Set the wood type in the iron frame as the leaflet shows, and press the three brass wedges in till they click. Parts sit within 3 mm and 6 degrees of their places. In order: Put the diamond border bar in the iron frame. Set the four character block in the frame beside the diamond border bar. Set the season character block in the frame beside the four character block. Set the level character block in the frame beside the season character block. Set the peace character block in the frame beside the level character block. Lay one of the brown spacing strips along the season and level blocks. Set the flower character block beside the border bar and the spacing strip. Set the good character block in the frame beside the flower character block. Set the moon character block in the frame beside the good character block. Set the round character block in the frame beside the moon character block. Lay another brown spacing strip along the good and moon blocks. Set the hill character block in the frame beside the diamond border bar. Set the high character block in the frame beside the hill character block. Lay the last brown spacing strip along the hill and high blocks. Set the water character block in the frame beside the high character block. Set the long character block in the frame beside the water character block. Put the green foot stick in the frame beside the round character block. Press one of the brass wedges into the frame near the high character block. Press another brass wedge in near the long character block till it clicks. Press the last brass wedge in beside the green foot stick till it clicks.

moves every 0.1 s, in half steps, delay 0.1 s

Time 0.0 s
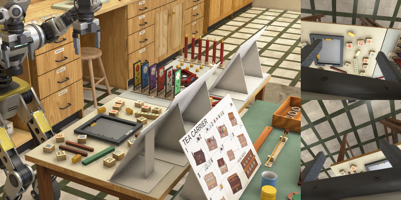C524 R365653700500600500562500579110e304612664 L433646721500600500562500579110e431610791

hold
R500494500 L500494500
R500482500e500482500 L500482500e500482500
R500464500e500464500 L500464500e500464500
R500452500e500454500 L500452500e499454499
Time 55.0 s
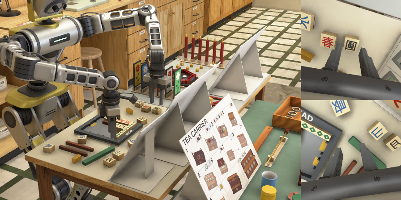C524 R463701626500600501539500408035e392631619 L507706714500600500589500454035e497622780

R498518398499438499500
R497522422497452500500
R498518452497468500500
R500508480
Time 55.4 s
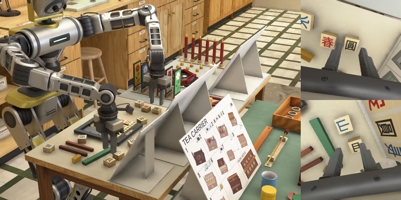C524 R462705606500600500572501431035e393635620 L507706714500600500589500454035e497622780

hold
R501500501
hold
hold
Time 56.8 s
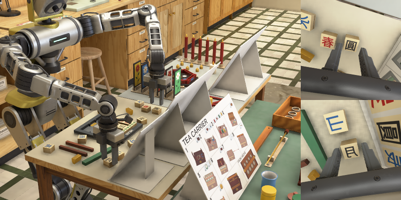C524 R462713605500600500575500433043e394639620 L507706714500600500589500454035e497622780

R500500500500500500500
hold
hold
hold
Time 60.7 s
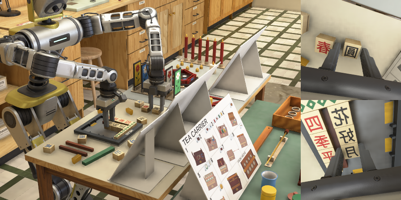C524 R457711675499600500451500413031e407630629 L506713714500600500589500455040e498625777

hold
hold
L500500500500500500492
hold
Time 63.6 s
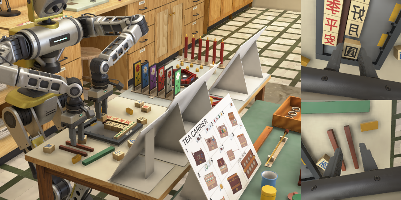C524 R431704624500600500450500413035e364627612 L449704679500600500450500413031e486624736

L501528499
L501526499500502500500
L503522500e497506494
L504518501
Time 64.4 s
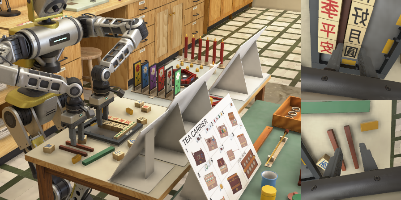C524 R431704625500600500450500413035e364627612 L450711679500600500450500414031e485627734

L501502499500500500504
hold
hold
L499490501
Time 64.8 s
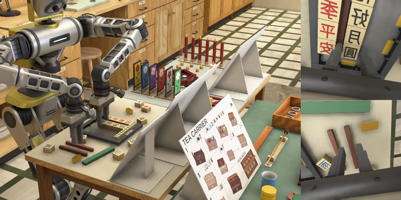C524 R431704625500600500451500413023e364627612 L450712679500600500450500414035e485627734

L500476500
R506500509 L506468506
R515504527 L511468517
R522512540 L525470537
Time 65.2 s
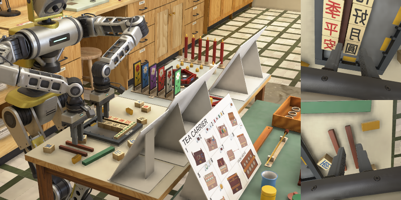C524 R433704627500600500450500413023e366627612 L451706680500600500450500414035e487624737

R524520541 L543476561500502500500
R517520531 L556482580500504500500
R508510514 L561486588500504500500
L563490590
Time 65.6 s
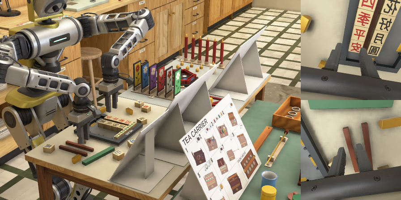C524 R436708633500600500451500413023e372628613 L462701696500600499448499415035e494620755

R500500500 L561494591501504499500e519488605
L561500591e510492605
L563506590500504500500e503502609
L561510588501504501500
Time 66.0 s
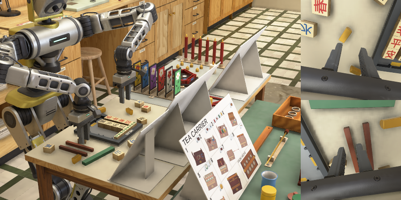C524 R436708633500600500450500413023e372628613 L474701713500600499446500416035e497618773

L556512583
L547516568501502499500
L536520551501502499500
L524518533
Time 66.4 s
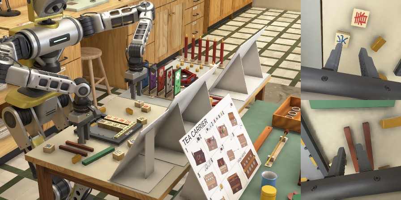C524 R436708633500600500450500413023e372628613 L486705730500600500444500417035e495622797

L510510516
hold
hold
hold
R500518500
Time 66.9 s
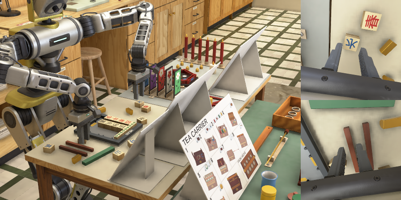C524 R436708633500600500450500413023e372628613 L487706732500600500444500417035e494623798

R499534501
R499538501e510508502
R501532501
R501518501
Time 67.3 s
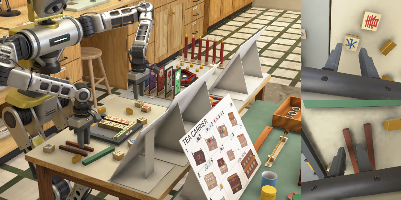C524 R436714633499600500450500413023e373630613 L487706732500600500444500417035e494623798

hold
hold
hold
R501500499500500500484
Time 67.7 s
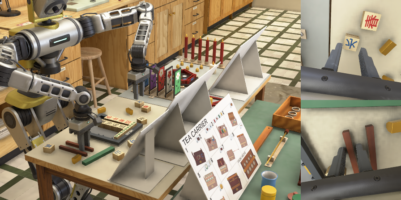C524 R436716634500600500450500413023e374631613 L487706732500600500444500417035e494623798

hold
R500500500
hold
R500498500
R500482500500500500496
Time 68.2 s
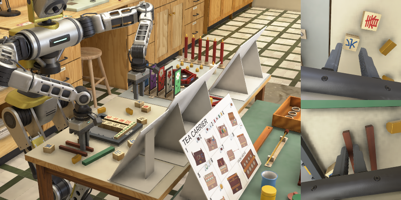C524 R436716634500600500450500413011e374631613 L487706732500600500444500417035e494623798

R501464501
R507444510
R518434521
R536452543500500500500
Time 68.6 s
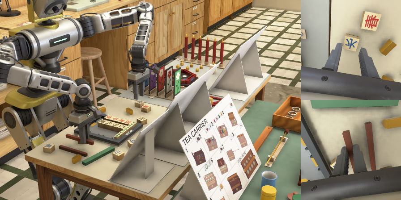C524 R438705636500600500450500413011e373627613 L487706732500600500444500417035e494623798

R553478560
R561496571
R564502574
R563508573e580498536
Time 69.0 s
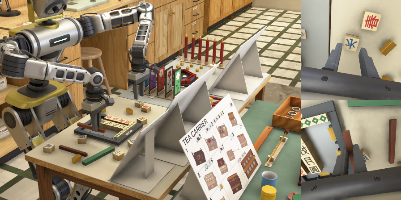C524 R450702650499600500450500413011e389626618 L487706732500600500444500417035e494623798

R557512567e573506538
R543520553e556514532
R531522537e538512524
R515514519e522510514
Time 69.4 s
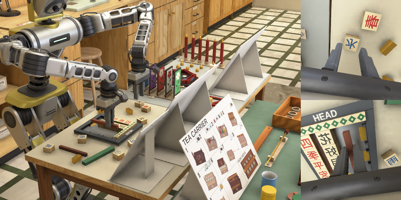C524 R459706661500600500450500413011e400627624 L487706732500600500444500417035e494623798

Re506504503 Le500504503
R500500500
hold
R500500500
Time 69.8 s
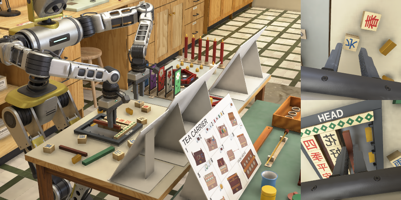C524 R461707663500600500450500413011e403628626 L487706732500600500444500417035e494624799

R500510497
R500524497
R501530499
R503530500
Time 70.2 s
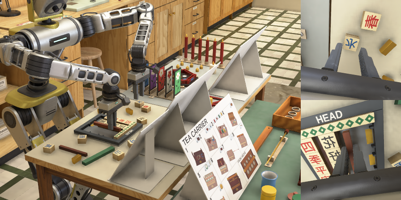C524 R461711662500600500450500413011e403630626 L487706732500600500444500417035e494624799

R504522499
R503516497
R501508499
hold
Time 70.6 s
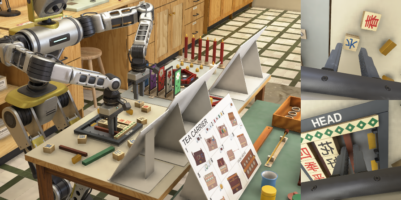C524 R461714662500600500450500413011e404633627 L487706732500600500444500417035e494624799

hold
R500500500500500500510
R500500500500500500504
hold
hold
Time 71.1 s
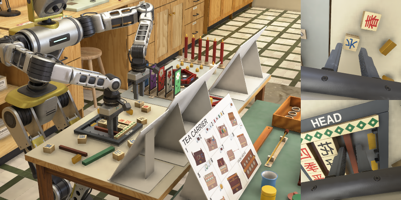C524 R461714662500600500450500413014e404633627 L487706732500600500444500417035e494624799

R500492500
R500478500
R503462492500502500500
R503448477500504500500
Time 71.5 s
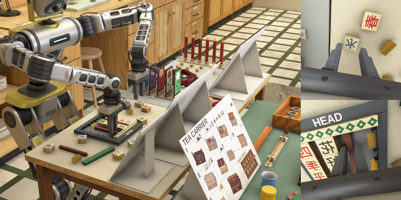C524 R461711662500600500450500413015e403630626 L487706732500600500444500417035e494624799

R505450453500506500500
R508466425500510500500
R511484403500514500500
R511494391500516500500
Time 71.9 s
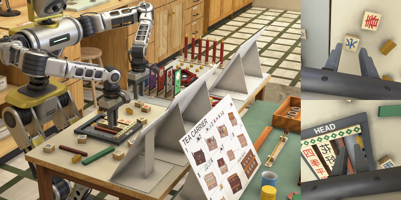C524 R463702649500600500445500417015e398627623 L487706732500600500444500417035e494624799

R510500393500516500500
R510506398500514500500
R508514414500512500500
R506520435497510500500
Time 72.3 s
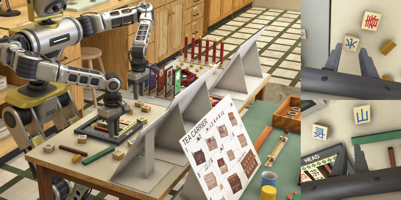C524 R465703627500600501436501423015e395631621 L487706732500600500444500417035e494624799

R505516459497506500500
R503508483
hold
hold
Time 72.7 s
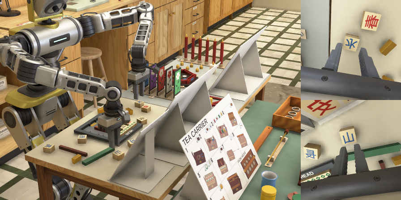C524 R466706620500600500433500426015e396632621 L487706732500600500444500417035e494624799

hold
R511506492500500500528
R521514482500502500500
R519520485
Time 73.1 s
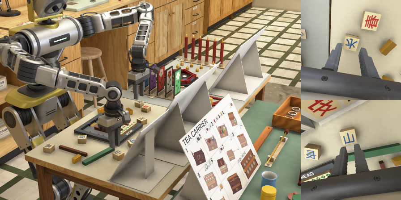C524 R467706619500600500433500426038e398634623 L487706732500600500444500417035e494624799

R511522492
R506524497
R501524499
R499518499
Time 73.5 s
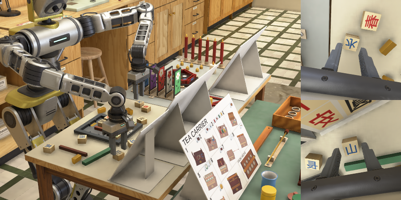C524 R470711617500600500433500426043e401637624 L487706732500600500444500417035e494624799

R500506500
hold
hold
R500500500500500500481
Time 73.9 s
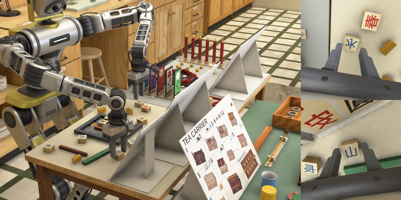C524 R470713617500600500433500426043e401637624 L487706732500600500444500417035e494624799

hold
hold
hold
R500496500500500500492
R500482500
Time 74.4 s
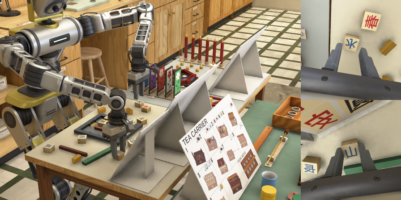C524 R469713617500600500433500426031e401637624 L487706732500600500444500417035e494624799

R500464500
R497448511500498500500
R494442528500494500500e487460493
R491456554500490500500e486460494
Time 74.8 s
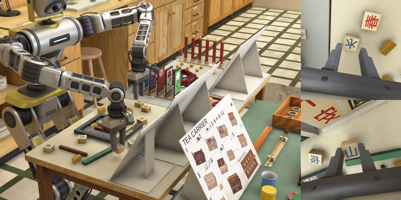C524 R469703620500600500434500425031e399631623 L487706732500600500444500417035e494624799

R486478578501488501500
R483494592501486501500
R482498596500484500500
R482506593500484500500
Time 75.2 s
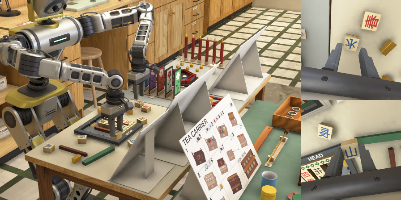C524 R466700638500600499442500418031e397627623 L487706732500600500444500417035e494624799

R485512585501486501500
R488518568503488500500
R491518548503492500500
R496512524501496501500
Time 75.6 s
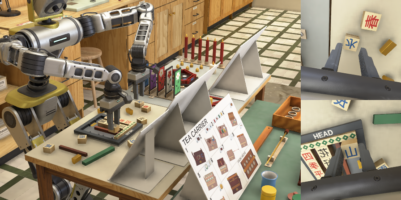C524 R463703653500600500450500414031e400627624 L487706732500600500444500417035e494624798

R500504508
hold
R500500500
R500502500
R500512500
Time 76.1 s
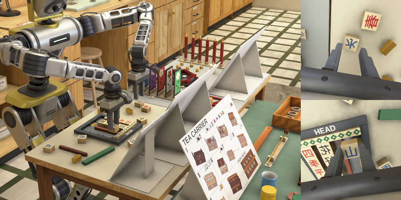C524 R463704654499600500450500413031e401628624 L487706732500600500444500417035e494624799

R500522500
R500530500
R501532501
R507524507
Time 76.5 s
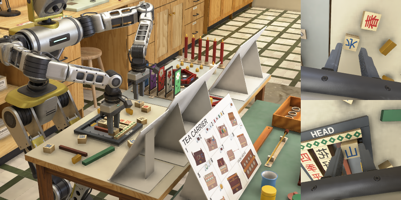C524 R463709654499600500450500413031e401630625 L487706732500600500444500417035e494624799

R511512514
R513504519
R510500518
R506500509
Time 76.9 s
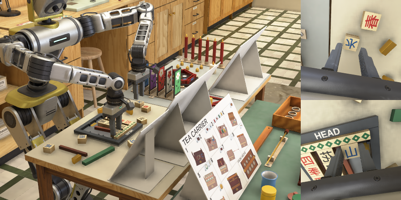C524 R465711658499600500450500413031e405632627 L487706732500600500444500417035e494624799

R501502499
hold
hold
hold
R501500499500500500510
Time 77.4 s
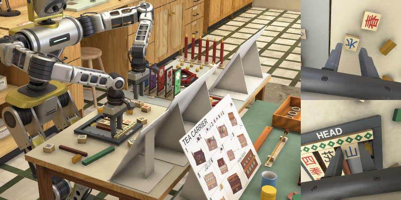C524 R465711658499600501450500413031e405632627 L487706732500600500444500417035e494624799

R501500499500500500504
R501498499
R500486500
R497472500499500499500
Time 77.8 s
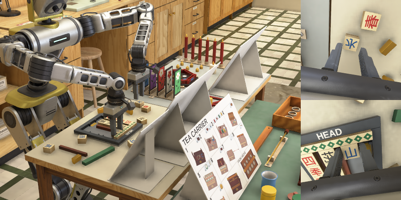C524 R466711657499600501450500413035e405632627 L487706732500600500444500417035e494624799

R486466494499498499500
R470468487
R442472475500496500500
R417478464500494500500e423474458
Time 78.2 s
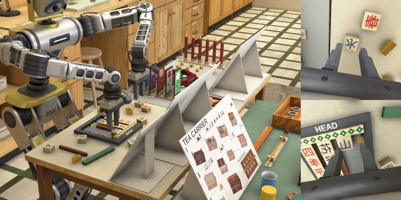C524 R459703654500600500452500412035e397627623 L487706732500600500444500417035e494624799

R400484458501492501500
R394488455501492501500
R393494454500492500500
R393498454500492500500
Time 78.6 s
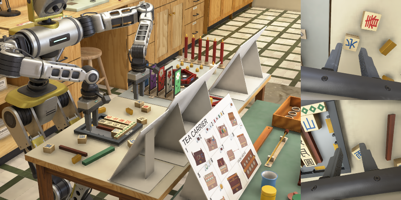C524 R437701645501600500457500410035e375624614 L487706732500600500444500417035e494624799

R393502454500492503500
R394508455500492503500
R400512458501494501500
R408516461500494500500
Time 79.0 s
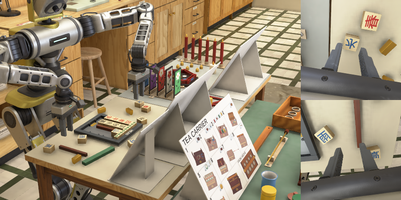C524 R415702635500600500462500408035e348628612 L487706732500600500444500417035e494624799

R428520470499494501500
R449520480
R473512490
R490504496
